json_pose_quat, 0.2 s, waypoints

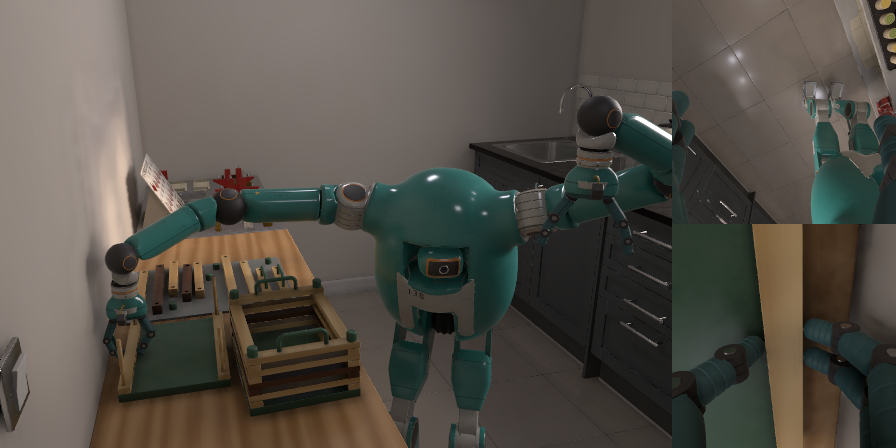R 494 -668 837, 1 -4 -100, 52 -85 4, 27, tips 0 -23 145, 12 22 147, -12 22 147. L 399 313 1169, 0 0 -100, 0 -100 0, 126, tips 0 75 145, 12 -74 147, -12 -74 147. Base. Camera 1532 198 1552, -90 -30 -31, -31 95 -2
{"right": {"position": [0.494, -0.668, 0.837], "rotation": [0.021, 0.962, 0.271, 0.001], "gripper": 0.027, "thumb": [0.000, -0.023, 0.145], "index": [0.012, 0.022, 0.147], "middle": [-0.012, 0.022, 0.147]}, "left": {"position": [0.399, 0.313, 1.169], "rotation": [0.001, 1.000, 0.000, 0.001], "gripper": 0.126, "thumb": [0.000, 0.075, 0.145], "index": [0.012, -0.074, 0.147], "middle": [-0.012, -0.074, 0.147]}, "base": [0.000, 0.000, 0.000]}

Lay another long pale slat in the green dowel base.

{"right": {"gripper": 0.032, "thumb": [0.000, -0.026, 0.145], "middle": [-0.012, 0.023, 0.147]}}
